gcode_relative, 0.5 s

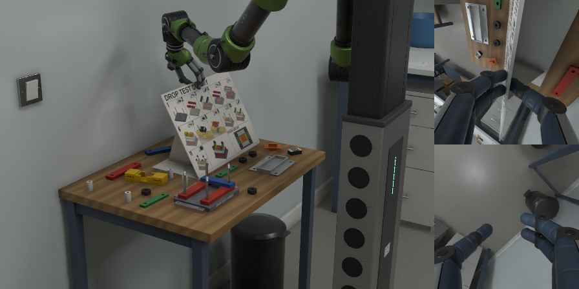R 158 -673 211, 0 0 -100, 69 72 0, 37, tips 0 -28 145, 12 27 147, -12 27 147. L 577 -127 258, -45 -30 -84, 88 1 -47, 0, tips 0 9 146, 12 -7 147, -12 -7 147. Base. Camera -692 1766 848, 50 -80 -34, -85 -53 0

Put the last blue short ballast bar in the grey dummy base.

T1 G91 G1 X-0.4 Y0.0 Z0.1 A0.0 B0.0 C0.0 S37.3
T2 G91 G1 X-61.7 Y-0.2 Z24.2 A0.0 B-13.2 C0.2 S0.0
T2 M100 (thumb) 0.0 -22.9 -16.3
T2 M100 (index) 0.0 19.0 -10.7
T2 M100 (middle) 0.0 19.1 -10.7
